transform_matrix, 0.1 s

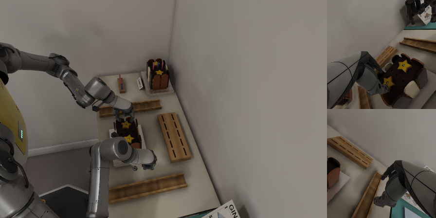R 509 -199 189, 0 0 -100, 98 -21 0, 38, tips 12 13 134, 16 88 135, 7 47 80, -11 43 71. L 522 72 181, 4 -1 -100, -89 46 -4, 24, tips 14 -23 134, 16 -79 136, 7 -47 80, -11 -44 71. Base. Camera 314 -623 1105, 34 56 -75, 90 -44 8
right matrix: 0.207 0.978 0.003 0.509 0.978 -0.207 0.001 -0.199 0.002 0.002 -1.000 0.189; gripper: 0.038; thumb: 0.012 0.013 0.134; index: 0.016 0.088 0.135; middle: 0.007 0.047 0.080; ring: -0.011 0.043 0.071
left matrix: -0.456 -0.889 0.041 0.522 -0.890 0.456 -0.010 0.072 -0.010 -0.041 -0.999 0.181; gripper: 0.024; thumb: 0.014 -0.023 0.134; index: 0.016 -0.079 0.136; middle: 0.007 -0.047 0.080; ring: -0.011 -0.044 0.071
base: 0.000 0.000 0.000

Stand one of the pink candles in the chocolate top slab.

right matrix: 0.206 0.978 0.003 0.509 0.978 -0.206 0.001 -0.199 0.001 0.003 -1.000 0.189; thumb: 0.013 0.013 0.134; index: 0.016 0.089 0.135; middle: 0.006 0.047 0.080; ring: -0.011 0.044 0.071
left matrix: -0.456 -0.889 0.040 0.522 -0.890 0.456 -0.010 0.072 -0.009 -0.040 -0.999 0.181; gripper: 0.025; index: 0.016 -0.080 0.136; middle: 0.007 -0.047 0.081; ring: -0.011 -0.043 0.070
